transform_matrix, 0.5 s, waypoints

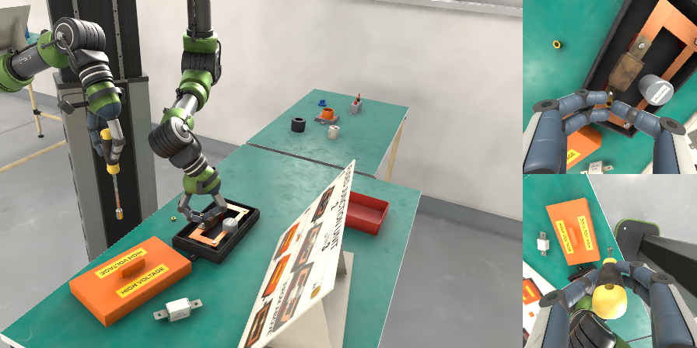R 297 -65 266, 0 0 -100, -96 -27 0, 22, tips 0 -21 145, 12 16 146, -12 20 145. L 346 128 57, 0 0 -100, 50 87 0, 1, tips 0 9 129, 12 -11 131, -12 -7 129. Base. Camera 1154 -188 685, -75 44 -49, 48 87 6
right matrix: 0.272 -0.962 0.001 0.297 -0.962 -0.272 -0.002 -0.065 0.002 -0.001 -1.000 0.266; gripper: 0.022; thumb: 0.000 -0.021 0.145; index: 0.012 0.016 0.146; middle: -0.012 0.020 0.145
left matrix: -0.868 0.497 0.002 0.346 0.497 0.868 -0.003 0.128 -0.003 -0.002 -1.000 0.057; gripper: 0.001; thumb: 0.000 0.009 0.129; index: 0.012 -0.011 0.131; middle: -0.012 -0.007 0.129
base: 0.000 0.000 0.000

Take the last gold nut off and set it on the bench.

right matrix: 0.272 -0.962 0.002 0.296 -0.962 -0.272 -0.002 -0.064 0.002 -0.001 -1.000 0.267; gripper: 0.007; thumb: 0.000 0.006 0.133; index: 0.012 -0.005 0.137; middle: -0.012 -0.004 0.136
left matrix: -0.854 0.520 0.004 0.243 0.520 0.854 -0.001 0.129 -0.004 0.001 -1.000 0.067; gripper: 0.000; thumb: 0.000 0.006 0.127; index: 0.012 -0.008 0.129; middle: -0.012 -0.008 0.129
